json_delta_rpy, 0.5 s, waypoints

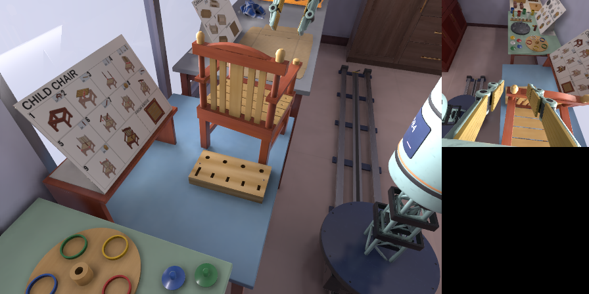R 559 2 551, 9 61 -79, 99 -15 1, 63. Base. Camera 479 778 819, 24 -68 -70, -94 -33 0

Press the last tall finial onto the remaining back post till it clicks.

{"arm": {"position": {"x": -0.9, "y": -7.7, "z": 48.0}, "rotation": {"roll": 0.3, "pitch": 0.6, "yaw": 0.5}, "grip": 0.40}, "base": {"forward": -0.1, "left": 0.0, "turn_left": 0.0}}
